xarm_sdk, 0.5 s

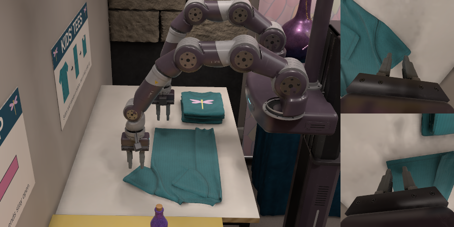R 473 -201 74, -1 0 -100, -100 -5 1, 30. L 542 154 77, -1 0 -100, 100 6 -1, 31. Base. Camera 356 1358 967, 5 -87 -49, -100 -6 2
right.set_servo_cartesian([473.3, -201.1, 74.4, 179.2, 0.1, -87.0])
right.set_gripper_position(267)
left.set_servo_cartesian([542.2, 154.4, 76.5, -179.6, 0.0, 93.2])
left.set_gripper_position(282)
base.move(0.0, 0.0, 0.0)

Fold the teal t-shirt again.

right.set_servo_cartesian([488.9, -201.3, 37.1, 179.5, 0.1, -87.0])
left.set_servo_cartesian([564.2, 148.7, 38.7, -180.0, 0.1, 93.2])
